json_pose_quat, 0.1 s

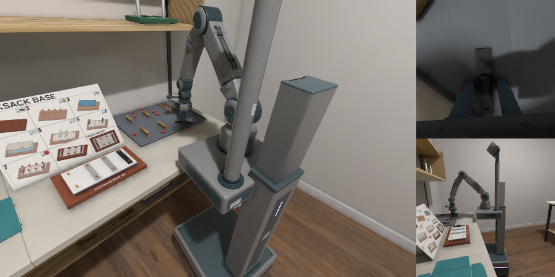R 503 -10 22, -1 0 -100, 85 -53 -1, 34. Base. Camera -375 513 593, 64 -53 -56, -59 -80 8
{"arm": {"position": [0.503, -0.010, 0.022], "rotation": [0.003, -0.875, -0.483, 0.004], "gripper": 0.034}, "base": [0.000, 0.000, 0.000]}

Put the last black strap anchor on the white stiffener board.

{"arm": {"position": [0.503, -0.010, 0.018], "rotation": [0.002, -0.875, -0.483, 0.003]}}
